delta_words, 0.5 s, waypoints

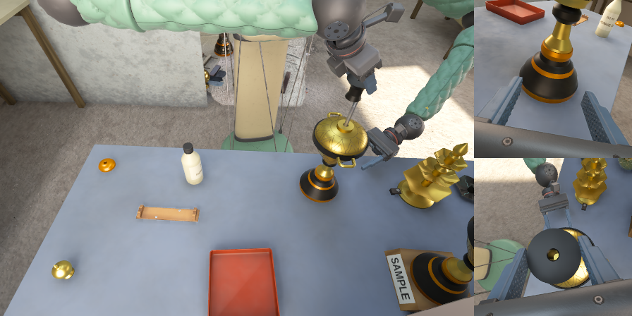R 280 351 506, 56 80 23, 38 0 -92, 60. L 410 698 556, -86 31 -40, -42 0 91, 73. Base. Camera 792, 0 78 62, 100 0 0

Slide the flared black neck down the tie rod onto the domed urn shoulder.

R right 10 down 14 near 3 tipaway 0 close 10 L left 1 up 1 away 1 tipaway 0 B500501500
